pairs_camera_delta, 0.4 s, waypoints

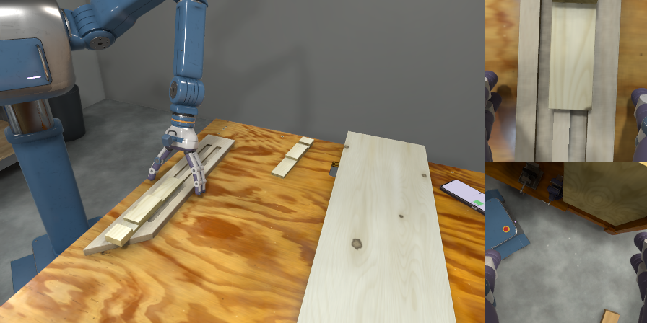R -710 93 408, 37 79 49, 11 48 -87, 126, tips 0 -75 146, 12 74 147, -12 74 147. L -177 53 854, -16 97 19, -93 -21 31, 126, tips 0 75 146, 12 -74 147, -12 -74 146. Camera 532, 4 -84 -53

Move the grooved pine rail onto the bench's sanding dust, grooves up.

R: position x=+0 y=+0 z=+0 rotation rx=+0.0 ry=+0.0 rz=+0.1 thumb thumb_x=+0 thumb_y=+0 thumb_z=+0 index index_x=+0 index_y=+0 index_z=+0 middle middle_x=+0 middle_y=+0 middle_z=+0 | L: position x=+0 y=+6 z=+4 rotation rx=+0.0 ry=+0.1 rz=-0.1 thumb thumb_x=+0 thumb_y=+0 thumb_z=+0 index index_x=+0 index_y=+0 index_z=+0 middle middle_x=+0 middle_y=+0 middle_z=+1
